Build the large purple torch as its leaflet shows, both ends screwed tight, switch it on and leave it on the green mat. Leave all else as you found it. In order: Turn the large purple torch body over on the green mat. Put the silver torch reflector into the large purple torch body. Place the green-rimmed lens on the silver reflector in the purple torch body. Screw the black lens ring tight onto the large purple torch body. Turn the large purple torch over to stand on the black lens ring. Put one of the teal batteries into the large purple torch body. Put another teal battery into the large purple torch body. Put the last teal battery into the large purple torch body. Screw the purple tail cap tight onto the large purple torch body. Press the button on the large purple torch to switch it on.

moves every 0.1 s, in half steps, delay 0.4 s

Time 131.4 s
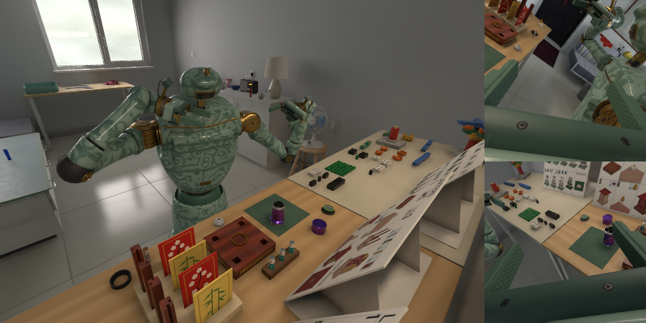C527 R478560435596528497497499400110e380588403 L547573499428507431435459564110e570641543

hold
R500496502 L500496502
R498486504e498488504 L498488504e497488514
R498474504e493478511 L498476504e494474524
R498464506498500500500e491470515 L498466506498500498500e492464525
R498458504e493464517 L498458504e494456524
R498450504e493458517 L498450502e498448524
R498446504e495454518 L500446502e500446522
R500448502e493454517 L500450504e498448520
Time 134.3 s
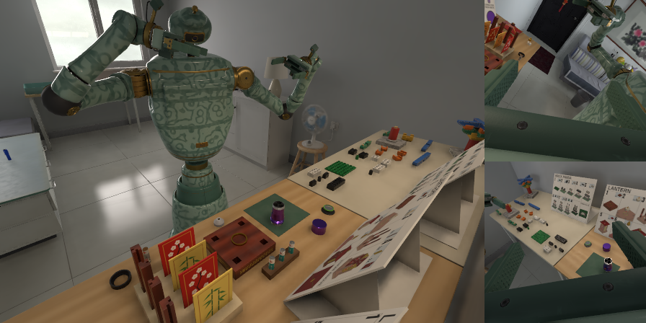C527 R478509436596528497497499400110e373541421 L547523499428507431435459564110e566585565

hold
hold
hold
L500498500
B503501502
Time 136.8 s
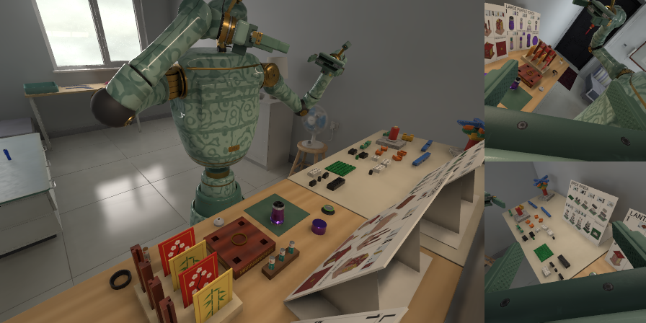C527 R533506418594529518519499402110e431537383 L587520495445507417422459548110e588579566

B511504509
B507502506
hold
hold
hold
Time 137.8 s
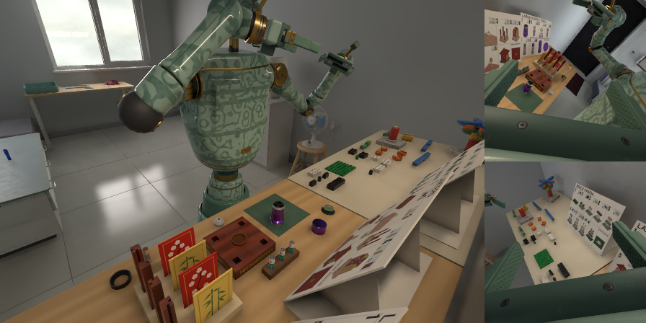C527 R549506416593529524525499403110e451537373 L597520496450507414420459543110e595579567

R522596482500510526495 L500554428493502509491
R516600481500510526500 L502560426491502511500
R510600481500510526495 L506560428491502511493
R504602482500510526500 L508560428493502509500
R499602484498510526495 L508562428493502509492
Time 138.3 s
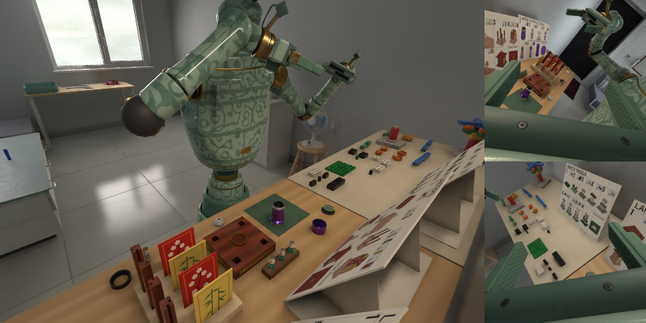C527 R553521413589541520520503402096e451539374 L597529484449501414422457546097e592585563

R491600483498510524500 L508562428491502509500
R485600483498510524495 L506560426491502509492e480530446
R481602484498508526500 L502560424493502509500
R477600484498508526495 L500560424493502509491
R469596485498508524500 L496556423493502511500
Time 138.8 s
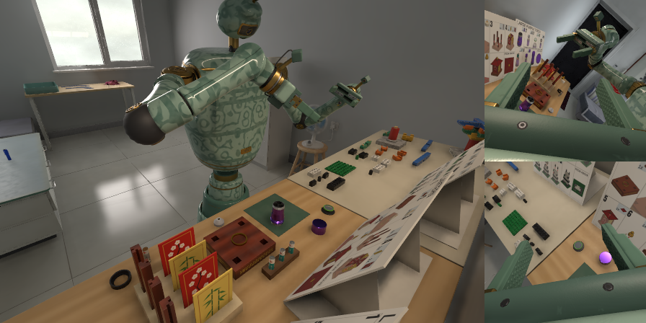C527 R555550408578562511510505401086e452544374 L599546464447489416428454552082e587594554

R463596487498508524495 L491554421491502511497
R459594489498508524500 L481550418491504509500
R457592488496508524496 L473544419493504509500
R451588490496508524500 L463534421493502511500e467512433
R447584491496508524497 L454526424493502511500e461512435
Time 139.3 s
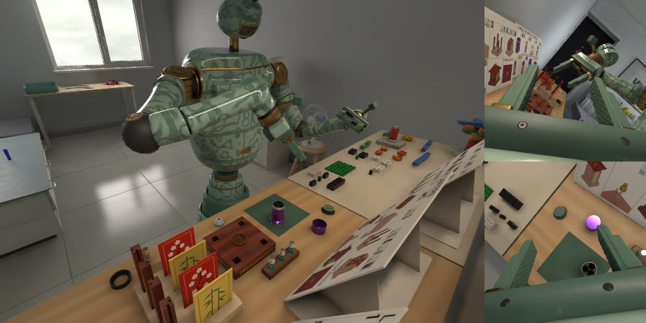C527 R548578404562578505501505400071e449550375 L600562443446477419435451558062e582601538

R451570492496506520500 L455516436493502507500
R460552495499504516500 L462510455496502506500
R480526500 L478504476
R494508501500500504500
L500500502500500500500
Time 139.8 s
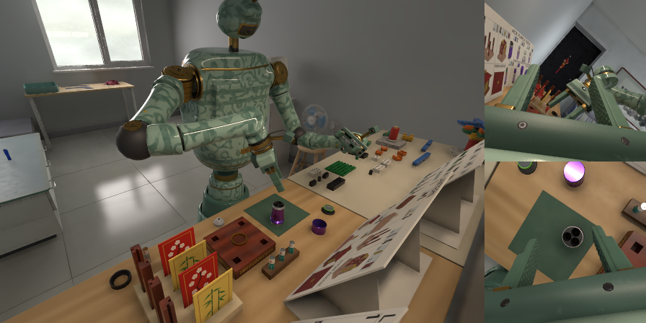C527 R535603401543590498494501400064e444555377 L590573421445466424442450564062e575604520

L500500502
R502502500
R508522501
R514544501
R518550500
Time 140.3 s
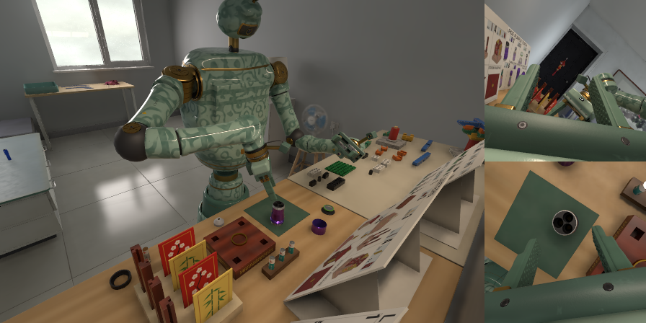C527 R531609401538592497493500400064e442556377 L587574417445464425443450565062e572605515

R516546499498500498500
R514538499
R512532499
R510524499
R506514499
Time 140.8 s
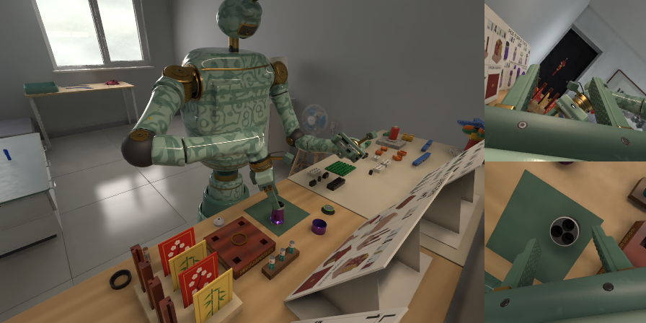C527 R535618401538592497493500400064e445561379 L587574416446464424443450565062e572605515

R502504500
R500500502
R500500502500500500460
R500500502500500500460
R500498500500500500460
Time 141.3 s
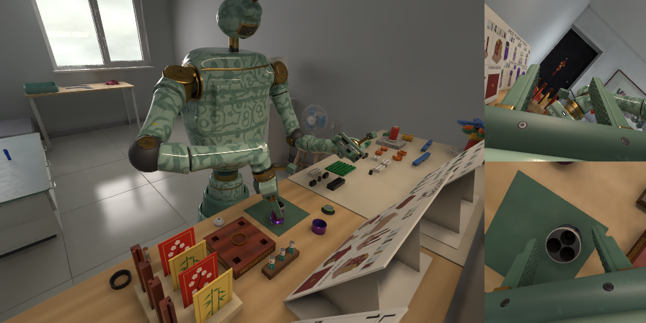C527 R537625400538592497493500400064e447565380 L587574417445464424443450565062e572605515

R500498500500500500490
R500498500500500500490
R500498500500500500490
hold
hold
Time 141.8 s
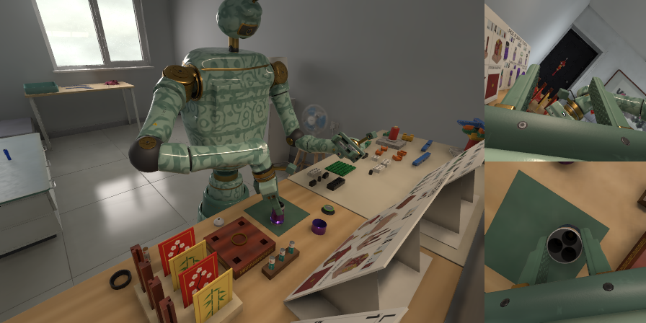C527 R537625401538592497493500400037e447565380 L587574417445464424443450565062e572605515

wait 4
R498498502
hold
hold
hold
R502478502506500495500
R506458504513498489500
R507456507521498484500
R509458507528498480500
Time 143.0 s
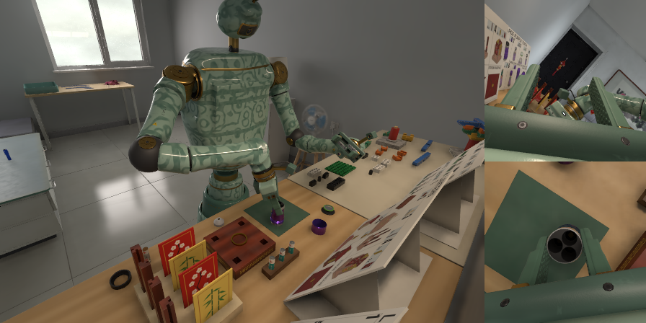C527 R537625401538592497493500400037e447565380 L587574417445464424443450565062e572605515

R511460507530496480500
R513462507530494482500
R513462507531492485500
R515462507531490487500
R517464507531488487500
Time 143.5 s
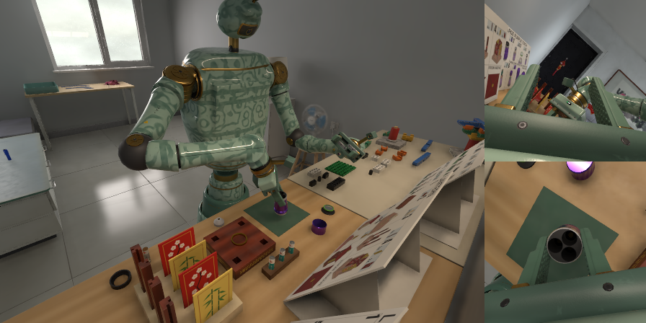C527 R539615402550586514495519402037e441564380 L586574417445464424443450565062e572605515

R519466510531486487500e512504499
R519466508531486487500
R522464506529488486500
R524464506527488484500
R526464504528488480500
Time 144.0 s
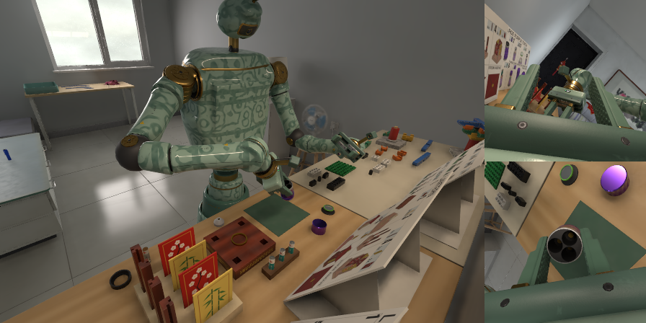C527 R544606404557570543508547412037e439565381 L586574417445464424443450565062e572605515

R530466505528492478500
R532466503526496476500
R532466501522502474500
R532466501520506472500
R532468499520512474500
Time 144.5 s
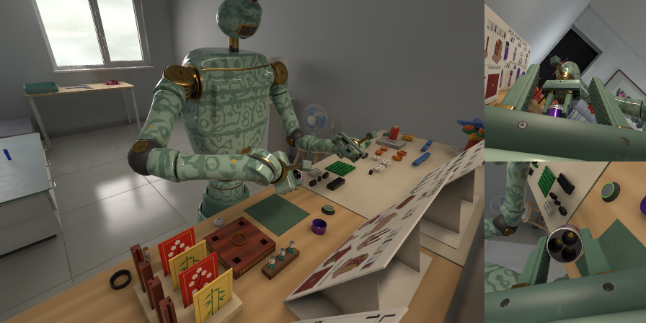C527 R550596405560546566526566430037e445568382 L586574417446464424443450565062e572605515

R530470497520516476500
R528472496520520476500
R526472496518522477500
R526472498520522482500
R524472496520524482500
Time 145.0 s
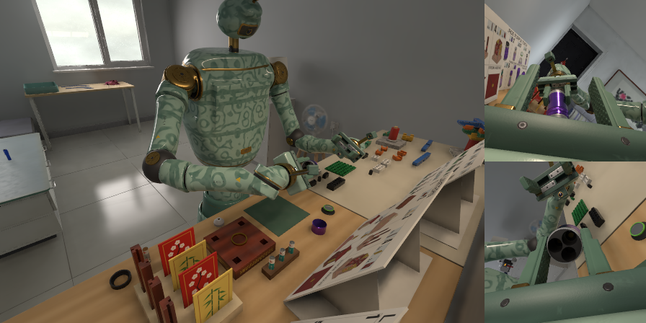C527 R560587405571515569540572443037e451577387 L587574416445464424443450565062e572605515

R521474494522524482500
R518474496521522484500
R516476495517518487500
R510482497515514491500
R504490498508508495500
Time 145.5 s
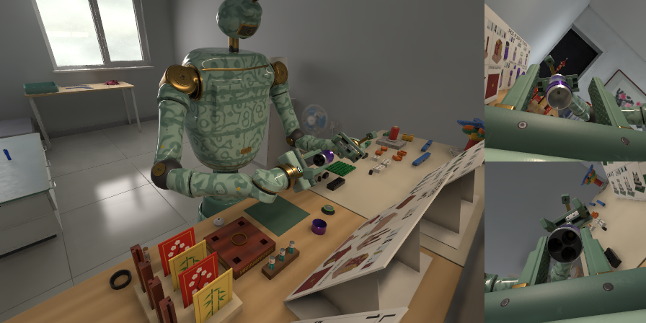C527 R567580403585489552542574447037e452588395 L587574417445464424443450565062e572605515

hold
R500498502500500498500
hold
hold
L483496485
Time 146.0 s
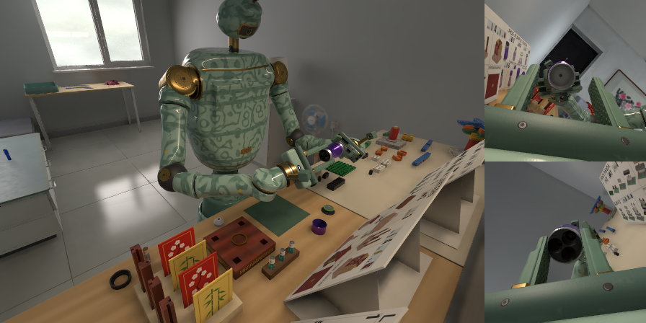C527 R570576402589476538542577451037e453595403 L587574417445464424443450565062e572605515

L469494467500498498500
L465494467
L470498475
L477500482
R500498500 L485500489
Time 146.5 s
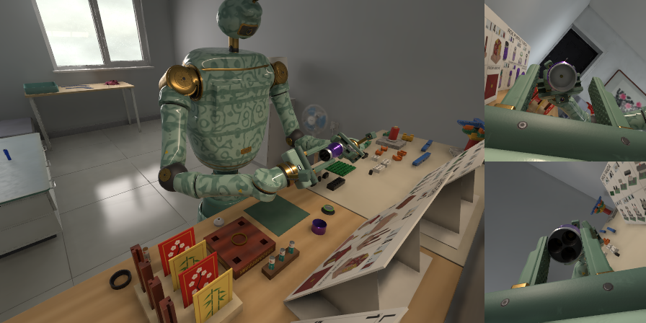C527 R570576402589475538542576451037e453595403 L584573414445464424443450565062e571605515

L493498493
hold
hold
L500500502502500500460
L500500502500500500460
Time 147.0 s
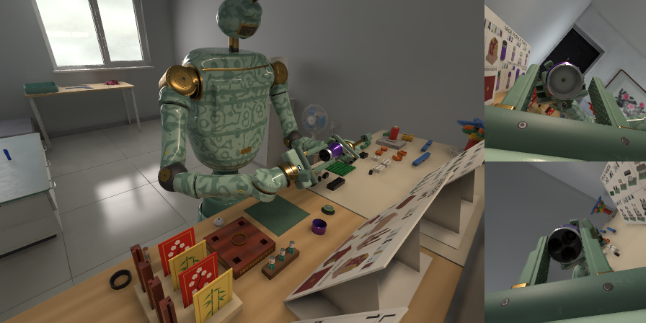C527 R570576402589475538542576451037e453595403 L578573408446464424442450565062e568605511

L500500502500500500460
L500498502500500500490
L500498502500500500490
L500498500500500500490
hold
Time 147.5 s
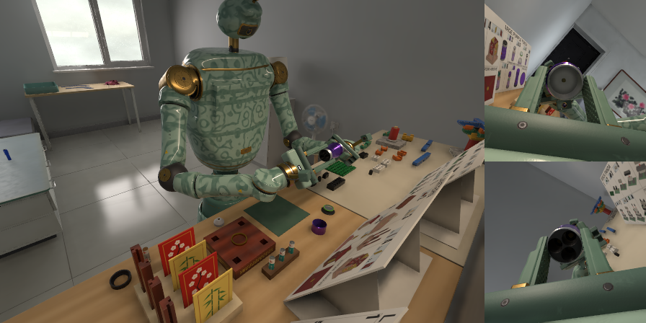C527 R570576402589475538542576451037e453595403 L578573408446464424442450565044e568605510

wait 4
R500500502500500500518
hold
hold
L498498502
hold
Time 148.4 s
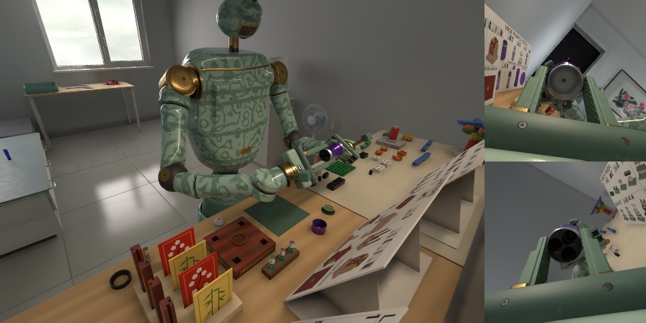C527 R570576402589475538542576451037e453595403 L578573408446465424442450564044e568605510

hold
hold
R474500480498498502500 L520500520500502498500
R447502461496494504500 L539502539502504494500e530494521
R441506465489488509500 L527504534507512487500
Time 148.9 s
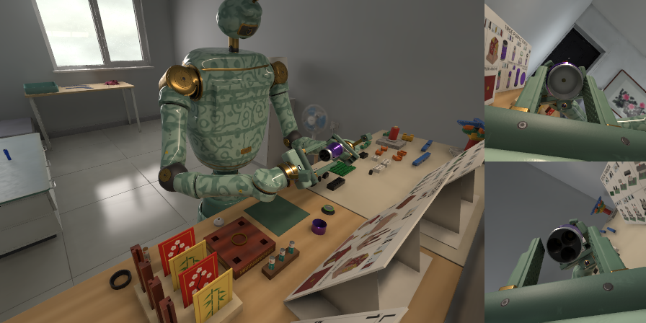C527 R570576402589475538542577451055e453595403 L578573408446465424442450564044e568605511

R444512475481480514500 L506508521512520479500
R443516481478474518500 L495514514516522475500
R441518487480474520500 L489516511518522475500
R435520490480476522500 L483516511518522477500
R430524494480476524500 L479516510520522478500
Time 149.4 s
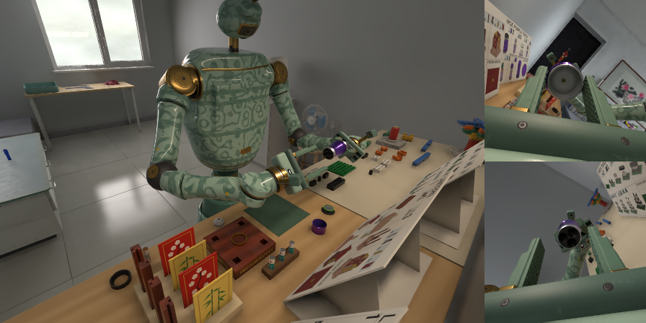C527 R560577395587483545541576449055e446591399 L583574414439472426443451566044e574603514

R426530498482476527500 L473520508522520478500
R423534504484480527500 L469524505524516478500
R417538507482484529500 L465526505526512478500
R413542509479488532503 L462526503526508476500
R413544513479496532500 L458530500526504476500e507492493
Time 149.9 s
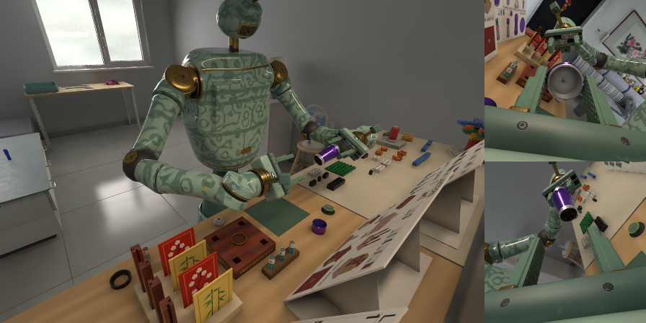C527 R543583392575510565538574445055e437577388 L579579417421501438446451569044e589595515

R414548515477502530496 L458534498526498476500
R418552517476508528500 L456534496524492476500
R424550516474512524497 L458534494522488474500
R433548514472514522500 L460534493518484473500
R439546513472516520500 L464534493514482473500
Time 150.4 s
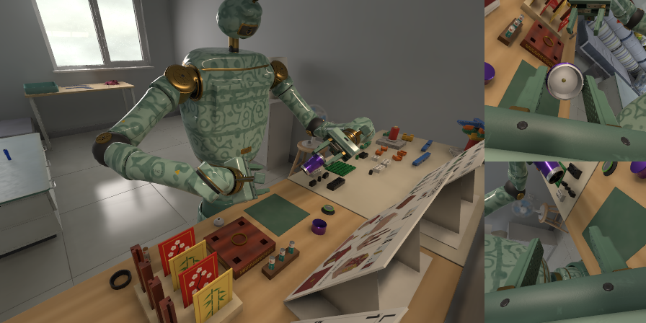C527 R520594394562541567523572434058e422565386 L569588418420532449440447560044e594590513

R445544511471516516500 L468536493512482471500
R449544512469516515500 L470536494512482471500
R455542508469514515500 L474536494510482471500
R459542507469514515500 L476536496511482469500
R465540505469512515500 L480536496511484469500e502486472
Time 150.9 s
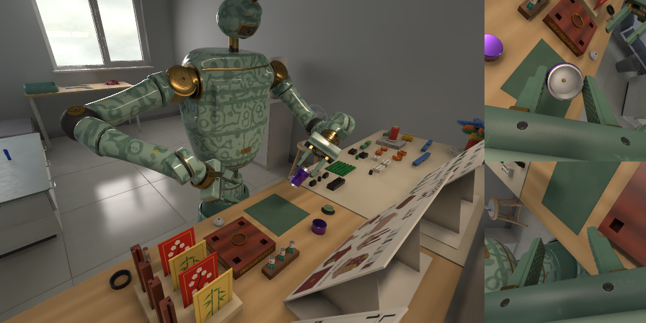C527 R500608398558569544499555416053e403550392 L558598416440561448420456540044e594590512

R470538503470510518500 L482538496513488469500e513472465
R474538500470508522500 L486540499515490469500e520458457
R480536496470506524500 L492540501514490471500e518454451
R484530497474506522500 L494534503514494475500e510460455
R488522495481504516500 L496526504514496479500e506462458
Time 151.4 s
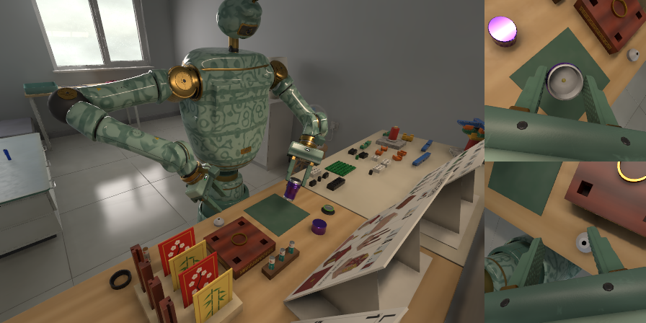C527 R489620400551585514483526405053e397539396 L552609414470580448405478522044e593589507

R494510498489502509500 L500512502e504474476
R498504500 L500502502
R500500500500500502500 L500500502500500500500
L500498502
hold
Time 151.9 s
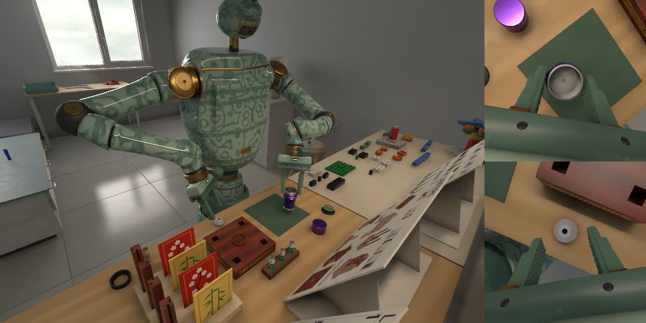C527 R485628399536593492476501403053e399547395 L550619414494590458401500514044e596578495

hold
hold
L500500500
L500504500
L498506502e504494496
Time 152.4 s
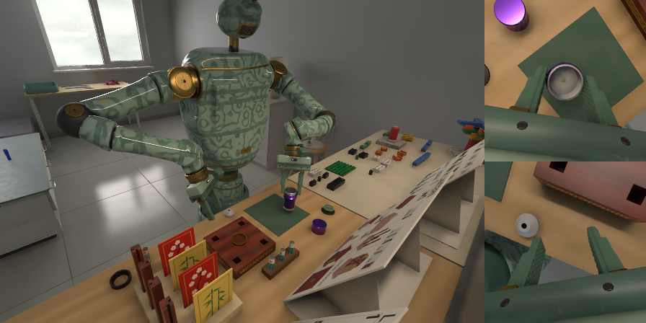C527 R485628399535593491475500403053e399548395 L551619414494591458401500514044e597577494

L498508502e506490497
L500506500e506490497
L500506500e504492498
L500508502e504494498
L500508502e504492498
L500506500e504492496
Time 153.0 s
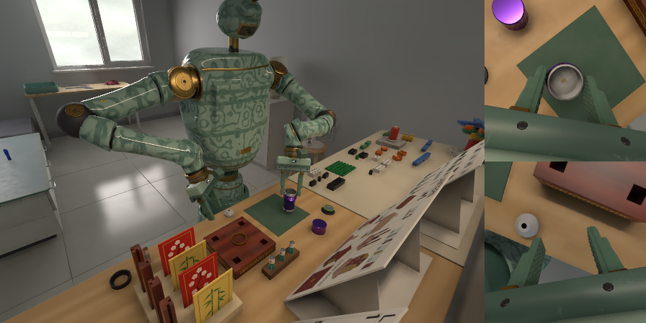C527 R485628399535593491475500403053e399548395 L550620414494590458401500514044e597576494

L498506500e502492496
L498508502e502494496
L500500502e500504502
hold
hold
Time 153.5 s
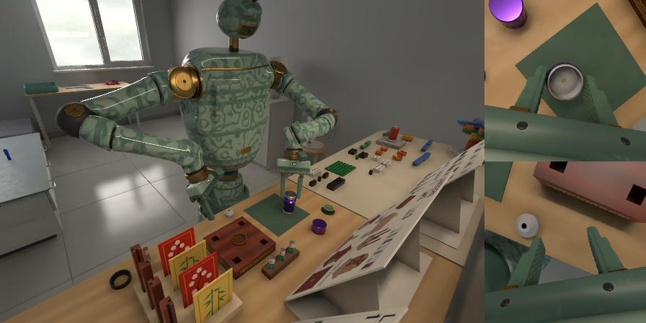C527 R485628399535593491475500403053e399548395 L551623414494590458401500514044e598574493

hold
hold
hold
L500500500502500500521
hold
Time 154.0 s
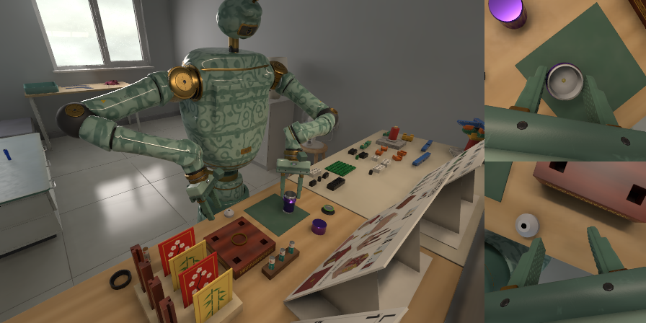C527 R485628399535593491475500403053e399548395 L551623414494590458401500514044e599574493

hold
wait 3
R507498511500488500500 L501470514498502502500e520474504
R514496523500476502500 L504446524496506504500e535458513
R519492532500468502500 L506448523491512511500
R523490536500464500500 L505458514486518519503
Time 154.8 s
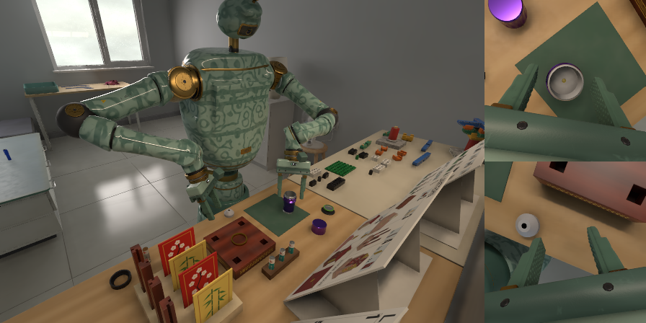C527 R485628399535593491475500403053e399548395 L551623414494591458401500514065e599574493

R521494534500462500500 L509464511486522523500
R520498530500464500500 L511464509486524523494
R514504521500470498500 L513464509486524523500
R509508513502476498500 L517466509486526523500
R503506506500486500500 L521466508486526521500
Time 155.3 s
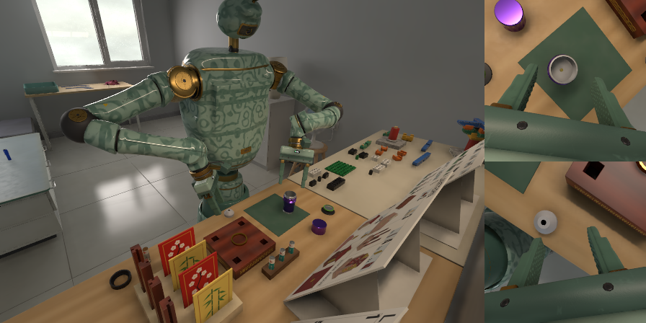C527 R488626405535594499498500400053e401552394 L551612418483587453403493522068e605569500

R502502502500496500500 L524468506486524521497
L524468504484526521500
L526466504482526519500
L528466502481524516500
L530466501479522516497
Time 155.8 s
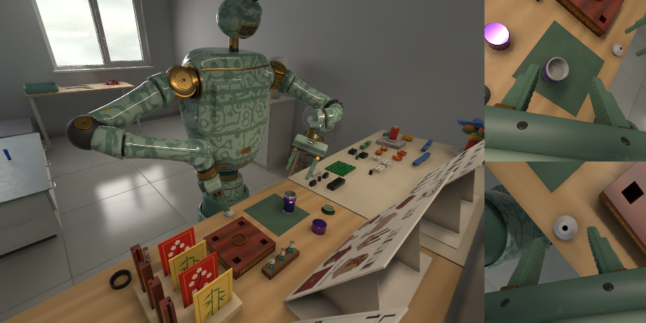C527 R492627410535593508524500403053e404556393 L556602420454573450414478546062e611569513

L530466499475520516507
L530468497471516516500
L533468495469512513500
L531470493467508511497
L529472490467502511500
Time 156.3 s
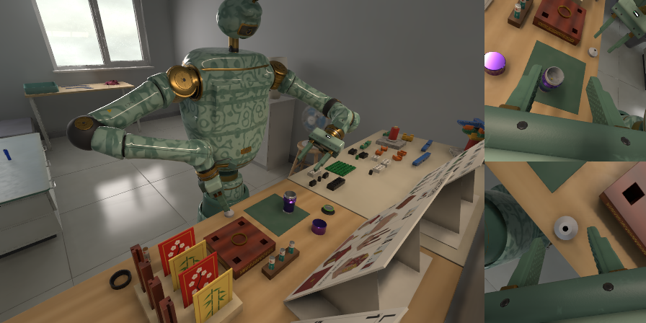C527 R492628410535593508524500403053e404556393 L563593421432555452432475568056e612569518

L527472490467498511500
L523474488467494509500
L519476484467490509500
L517478483467486509500
L515480483469482509503
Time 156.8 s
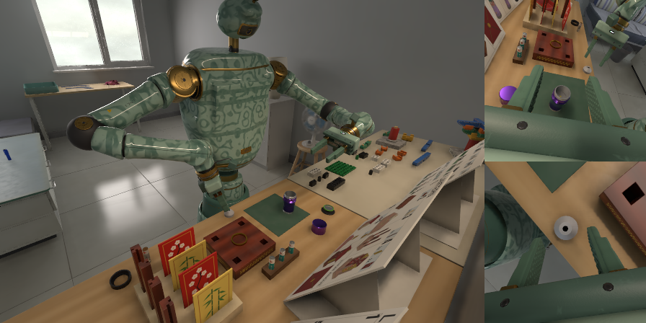C527 R492628410535593508524500403053e404556393 L572584419422531446441490580053e610573521

L509480483471480510500
L505482482473480508497
L503488484479480506500
L501490488485484507500
L499494494490492505500
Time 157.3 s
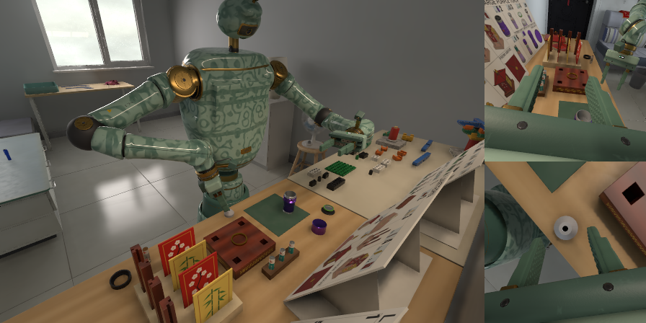C527 R492628410535593508524500403053e404556393 L578578415427506432433509574055e604582523

hold
hold
hold
hold
hold
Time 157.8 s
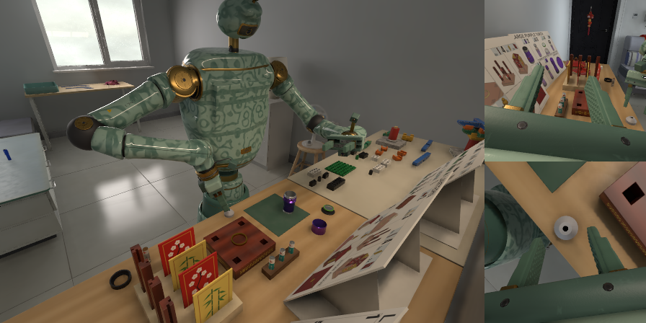C527 R492628410535593508524500403053e404556393 L578575411437489423423518561052e597590524

L498498500
hold
L498498502
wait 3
R508518501
R516536503
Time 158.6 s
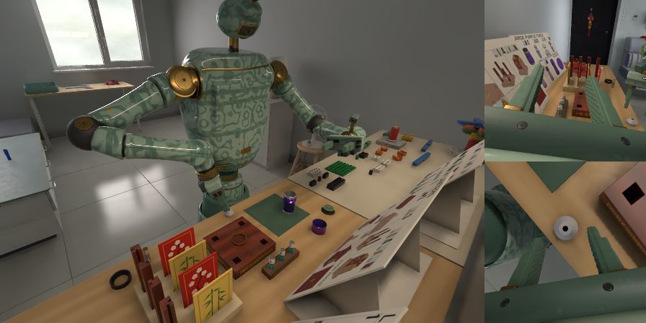C527 R492628410535593508524500403053e404556393 L578575411437489423422518561052e597590524

R516538503
R512530501
R508520501
R504512502
R502506502
hold
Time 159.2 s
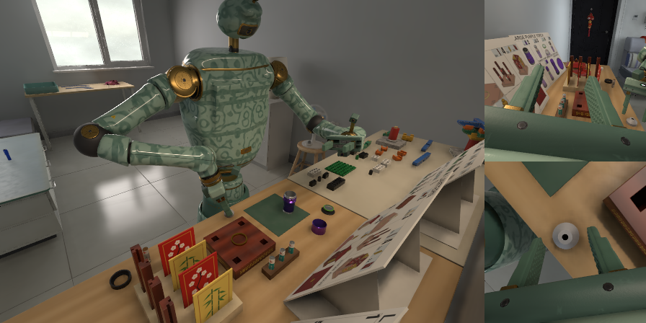C527 R495634411535593509524500403053e407562394 L578575411437489423422518561052e597590524

hold
R498500500500500500460
R498500500500500500460
R500498502500500500460
R500498502500500500490
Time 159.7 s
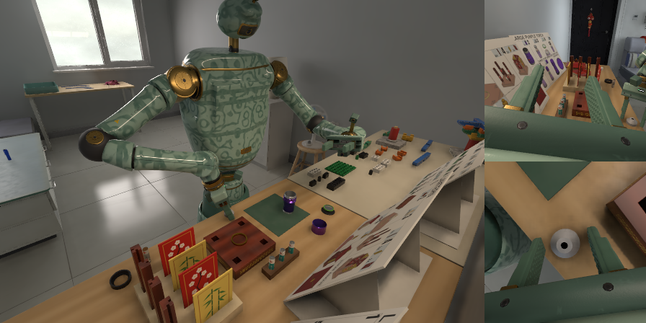C527 R496637411535593508524500403053e408565394 L578575411437489423422518561052e597590524

R500500500500500500490
R500500500500500500490
hold
hold
hold
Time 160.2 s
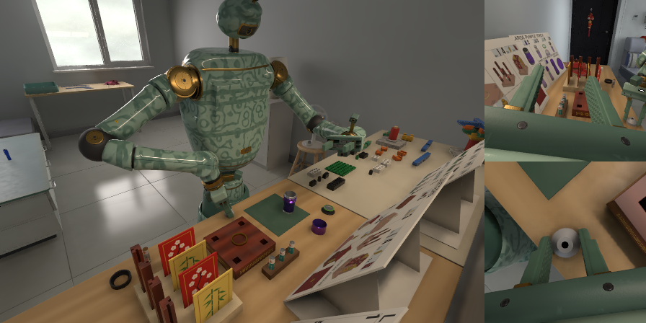C527 R496637411535593508524500403033e408565394 L578575411437489423422518561052e597590524

hold
R504474502506504497500
R508450503515508493500
R514442503521510490500
R522442504527512488500
R528444504531510489500
R532448505533508491500
R538450503535508493500
